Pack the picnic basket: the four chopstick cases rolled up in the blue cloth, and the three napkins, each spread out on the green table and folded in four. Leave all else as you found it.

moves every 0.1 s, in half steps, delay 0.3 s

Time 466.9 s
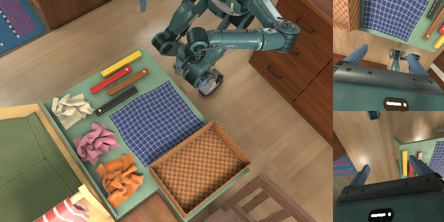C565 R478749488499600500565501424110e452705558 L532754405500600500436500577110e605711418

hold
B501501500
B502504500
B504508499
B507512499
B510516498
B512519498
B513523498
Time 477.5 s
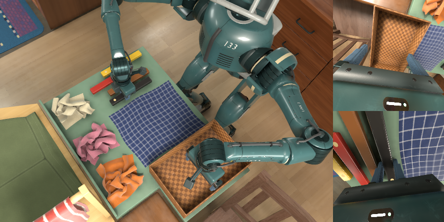C565 R470802409500600500560500420026e458732481 L538754315500600500440500580110e611711325

hold
hold
hold
hold
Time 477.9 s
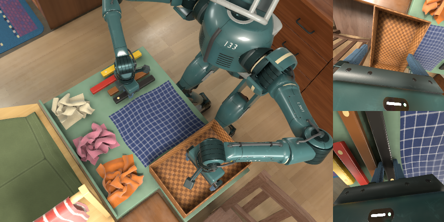C565 R473802411500600500560500420026e458733483 L538754315500600500440500580110e611711325

hold
R500500500500500500510
R500500500500500500503
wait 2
R500500500500500500504
hold
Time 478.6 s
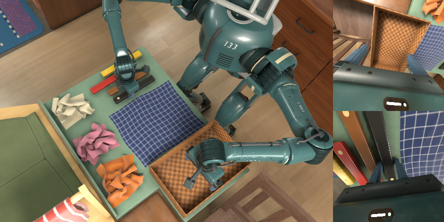C565 R473802411500600500560500420033e458733483 L538754315500600500440500580110e611711325

hold
hold
hold
hold
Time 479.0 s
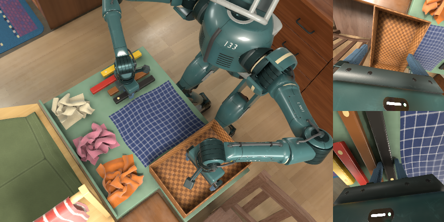C565 R473802411500600500560500420033e458733483 L538754315500600500440500580110e611711325

R500496500
R500492500
R500486500
R502482501498498499503
R504478505
R506478509500500500519
R507482515
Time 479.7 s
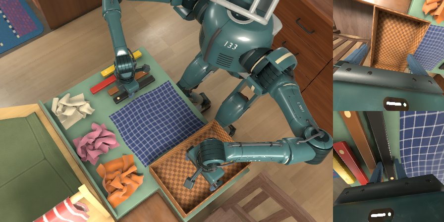C565 R473801411500600500560500420033e458732483 L538754315500600500440500580110e611711325

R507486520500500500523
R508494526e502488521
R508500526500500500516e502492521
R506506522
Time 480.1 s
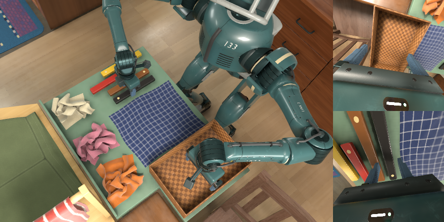C565 R474796413500600500561500420052e458730486 L538754315500600500440500580110e611711325

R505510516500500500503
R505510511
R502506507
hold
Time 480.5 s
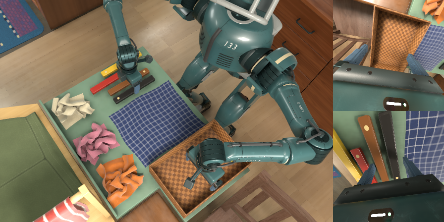C565 R475796418500600499561499421077e458729491 L538754315500600500440500580110e611711325

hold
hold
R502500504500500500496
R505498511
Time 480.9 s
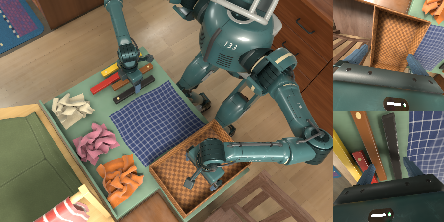C565 R476797420500600499561500421080e458730492 L538754315500600500440500580110e611711325

R509496519500500500496
R511496525503502500496
R514496532503502500496
R518496536500500500496
R520498537500500500496
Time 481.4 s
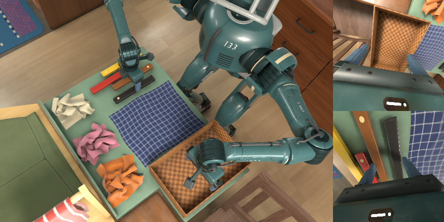C565 R477797422500600500561500421073e458729494 L538754315500600500440500580110e611711325

R521500535500500500496
R521506535500500500496
R520514530500500500496
R513522517501500498496
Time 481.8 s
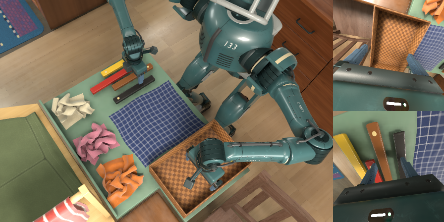C565 R480796430500600500560500420065e459729501 L538754315500600500440500580110e611711325

R504526505501500498496
R500522500500500500496
R499524502502500501496
R498524503504500501496
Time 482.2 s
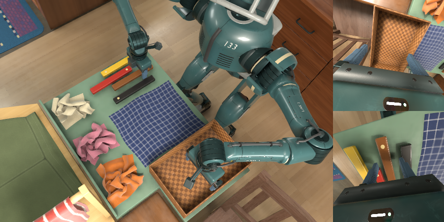C565 R484799436500600500560500420057e460731506 L538754315500600500440500580110e611711325

R496524505506500502496
R496524505506500502496
R498524503506500502496
R500510500503500502496
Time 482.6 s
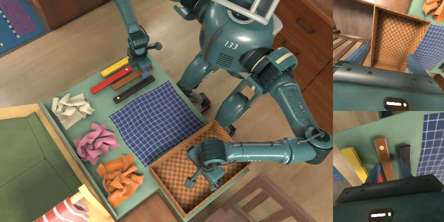C565 R484799435501600498560498420049e460732507 L538754315499600500440500580110e611711325

R500498500500500503496
R500500500502500501496
R498504499502500501496
R500506500502500501496
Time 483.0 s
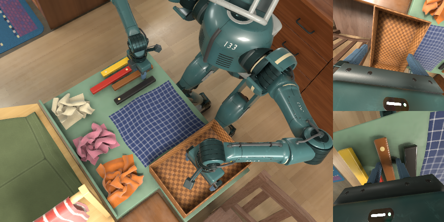C565 R484803436501600500560500420041e460733506 L538754315500600500440500580110e611711325

R499506502502500501496
R499510502502500501496
R499512502503500500496e499496492
R498512503504500501496
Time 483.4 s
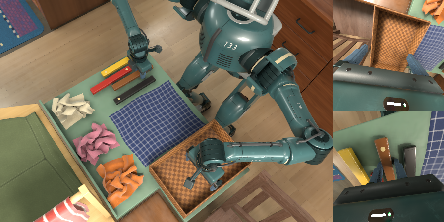C565 R484803436500600501560501420033e460733505 L538754315500600500440500580110e611711325

R496514505504500501496
hold
R496514505502502501496
hold
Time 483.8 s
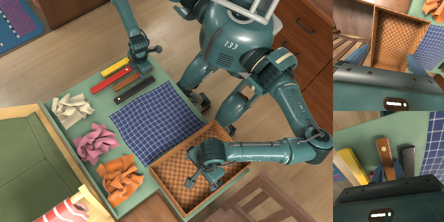C565 R484803435500600501560501420027e459732504 L538754315500600500440500580110e611711325

R496514505504502501500
hold
hold
R495512504
R493510502
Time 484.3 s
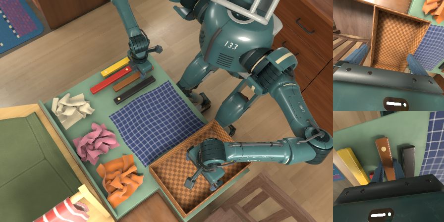C565 R484803435500600501561501420026e459732504 L538754315500600500440500580110e611711325

R488508499
R483504493
R478504486
R479504482
R481506481
R483508483
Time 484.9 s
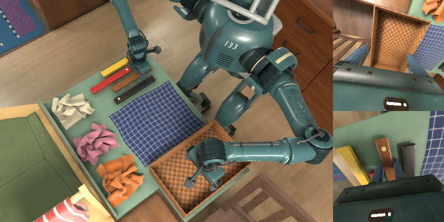C565 R483803435500600502561502420026e459732503 L538754315500600500440500580110e611711325

R488508486
R488508489
R492508491
hold
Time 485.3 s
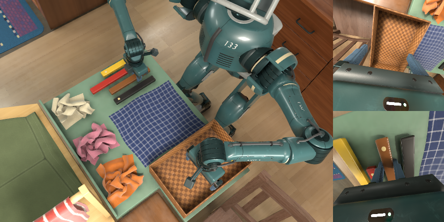C565 R480803432500600503561502420026e459732501 L538754315500600500440500580110e611711325

hold
hold
R498502499500500500500
hold
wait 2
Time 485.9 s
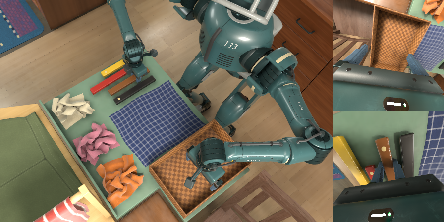C565 R480803431500600503561502420026e459732500 L538754315500600500440500580110e611711325

R500500500
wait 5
R500500500500500500510
hold
hold
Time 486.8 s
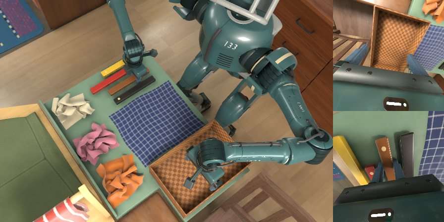C565 R480803431500600503561502420026e459732500 L538754315500600500440500580110e611711325

hold
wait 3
R500500500500500500496
hold
hold
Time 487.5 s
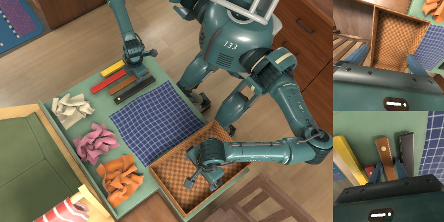C565 R480803431500600503561502420036e459732500 L538754315500600500440500580110e611711325

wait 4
R497502498499500502500
R495502496498502503500
R496494495496502502500
R499484494
R499474494497500500500
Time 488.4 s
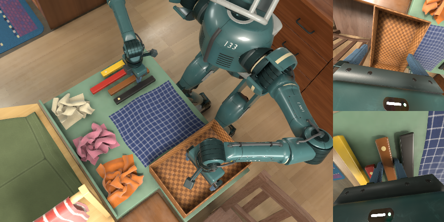C565 R480803431500600502561502420032e459732500 L538754315500600500440500580110e611711325

R499472492
R497474488
R495480484
R491488478
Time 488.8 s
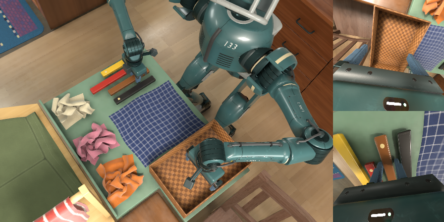C565 R479800430499600500560501420032e459731501 L538754315500600500440500580110e611711325

R489498475500500500515
R487502473
R489502475500500500532
R490508480
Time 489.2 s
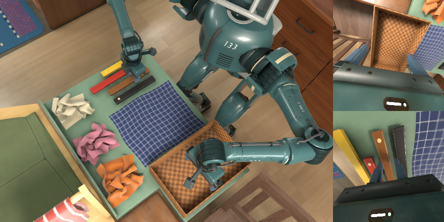C565 R478795426499600500560501420032e459729498 L538754315500600500440500580110e611711325

R493514485500500500527
R494512491
R496508495
hold
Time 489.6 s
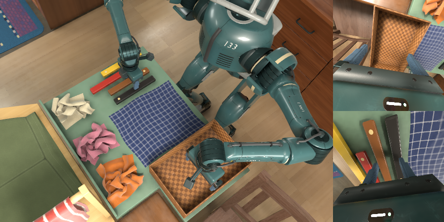C565 R476796421499600500560501420057e458730493 L538754315500600500440500580110e611711325

hold
hold
R500502500
R502504501
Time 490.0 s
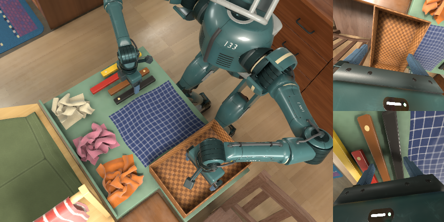C565 R475798420499600500560501420080e458731492 L538754315500600500440500580110e611711325

R502508501498500499500
R504512501
R503514502
R503514502500498500500
R502512501
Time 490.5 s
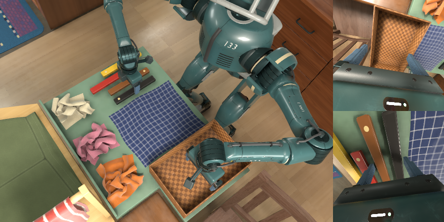C565 R475799420499600499560500420080e458731492 L538754315500600500440500580110e611711325

hold
R500502500
hold
hold
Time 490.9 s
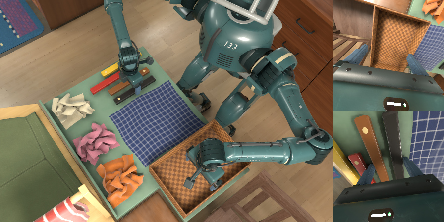C565 R476802420500600499560500420080e458733492 L538754315500600500440500580110e611711325

R500500500501500498495
hold
R501500498500500500500
hold
R500500500500500500495
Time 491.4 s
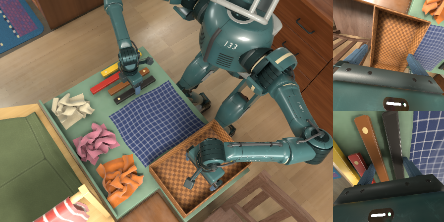C565 R476802420500600500560500420075e458733492 L538754315500600500440500580110e611711325

hold
R500500500500500500495
hold
R500500500500500500495
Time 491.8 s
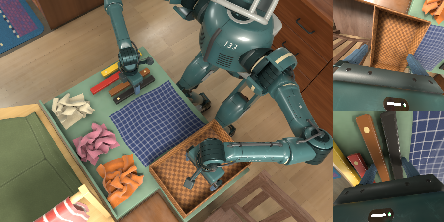C565 R476802420500600500560500420070e458733492 L538754315500600500440500580110e611711325

hold
R500500500500500500495
hold
R500500500500500500495
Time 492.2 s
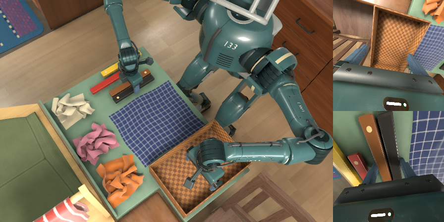C565 R476802420500600500560500420060e458733492 L538754315500600500440500580110e611711325

hold
hold
hold
R500500500500500500495
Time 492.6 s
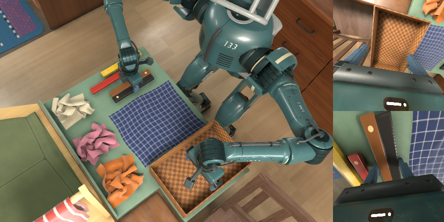C565 R476802420500600500560500420053e458733492 L538754315500600500440500580110e611711325

hold
hold
hold
R500500500500500500504
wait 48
R500494500
R500484500
R501468498
R504456495500502500500e502476497
R508454486500512500500e503470485
R512458477500520500500
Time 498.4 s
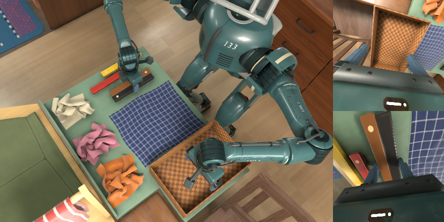C565 R476800420500600500560500420053e458732492 L538754315500600500440500580110e611711325

R515472473500526500500
R515482473500530500500
R515488473500532500500
R512488474500530500500
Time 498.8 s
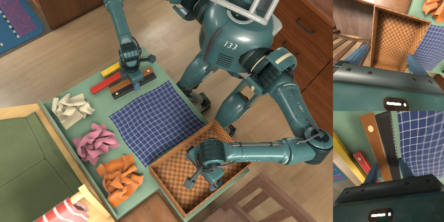C565 R478791417500600500552500414053e458727490 L538754315500600500440500580110e611711325

R512490474500530500500
R512494474498530499500
R513496475498530499500
R513496475501532498500
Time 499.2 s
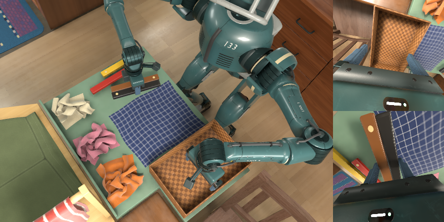C565 R481788411500600500531500405053e459725483 L538754315500600500440500580110e611711325

R512496474500532500500
R512496474500530500500
R512498474500530500500
R513500472500530500500
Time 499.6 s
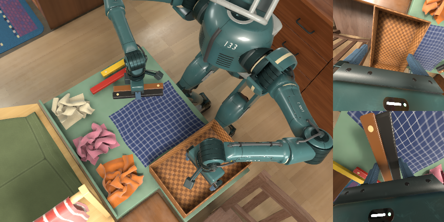C565 R484787405500600500507500400053e460724477 L538754315500600500440500580110e611711325

R513502472500530500500e509492467
R513502472500530500500e510490470
R511502471500530500500
R511504471500530500500
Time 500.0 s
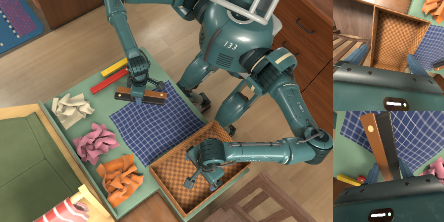C565 R486787399500600500484500401053e461723471 L538754315500600500440500580110e611711325

R511506471500530500500
R511506471500530500500
R511508471500530500500
R512510469497532500500
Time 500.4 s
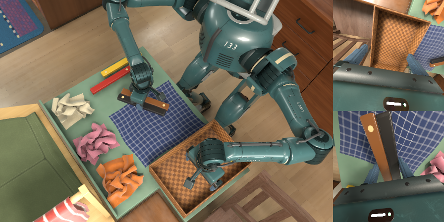C565 R489788393500600500462500408053e463722464 L538754315500600500440500580110e611711325

R514512468497530500500
R514514468500530500500
R516516465500530500500
R517520463500530500500
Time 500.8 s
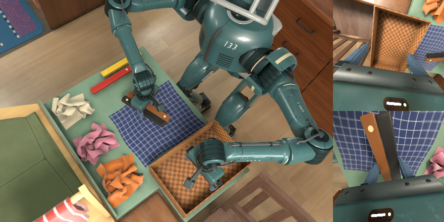C565 R492790387500600499441500419053e466723457 L538754315500600500440500580110e611711325

R516528467500524500500
R515534473500518500500
R509528482500510500500
R504518491500506500500
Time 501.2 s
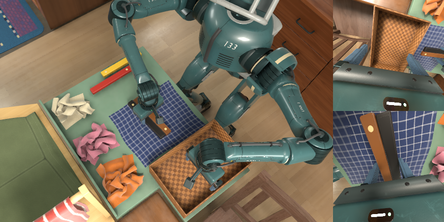C565 R495794379500600500425500434053e469725450 L538754315500600500440500580110e611711325

R501508496
R501502498
hold
hold
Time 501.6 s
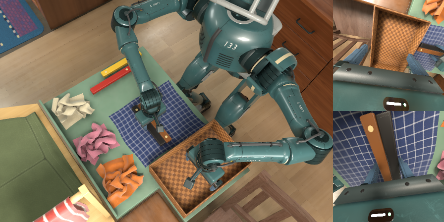C565 R497799376500600500420500440053e472728445 L538754315500600500440500580110e611711325

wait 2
R500502500
hold
R500504500
R500506500
R500506500
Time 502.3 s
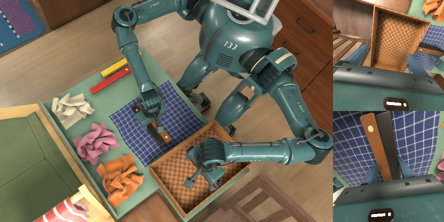C565 R497800376500600500420500440053e472729445 L538754315500600500440500580110e611711325

R500506500
R500506500
R500506500
R500504500
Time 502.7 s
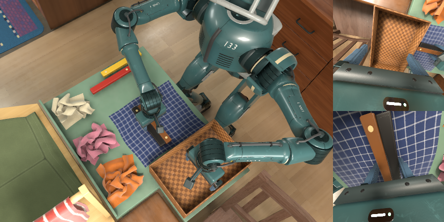C565 R497801376500600500420500440053e472729444 L538754315500600500440500580110e611711325

R500504500
R499506502
R500500500
hold
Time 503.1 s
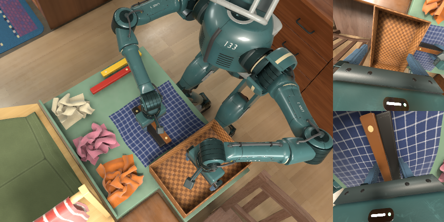C565 R497802376500600500420500440053e472730444 L538754315500600500440500580110e611711325

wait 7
R499500502
hold
R500500500
hold
hold
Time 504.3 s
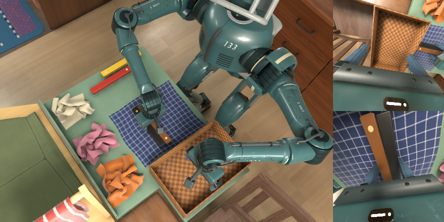C565 R497802376500600500420500440053e472730444 L538754315500600500440500580110e611711325

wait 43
R500500500498500499508
hold
R500500500500500500510
R500500500500500500506
hold
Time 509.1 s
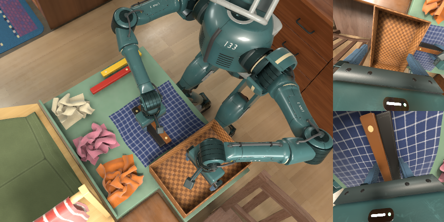C565 R497802376500600500420500440053e472730444 L538754315500600500440500580110e611711325

hold
R500500500500500500503
hold
hold
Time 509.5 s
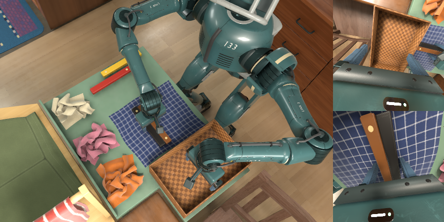C565 R497802376500600500420500440059e472730444 L538754315500600500440500580110e611711325

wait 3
R500492500
R502482501
R500464503
R498452503500498500500
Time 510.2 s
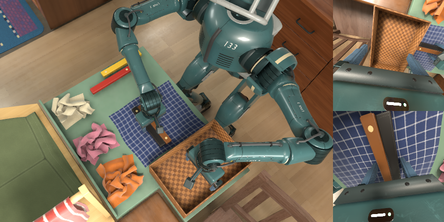C565 R497802376500600500420500440062e472730444 L538754315500600500440500580110e611711325

R486452512500486500500
R478460523500476500497
R470470530500470500500
R470480530500468500500
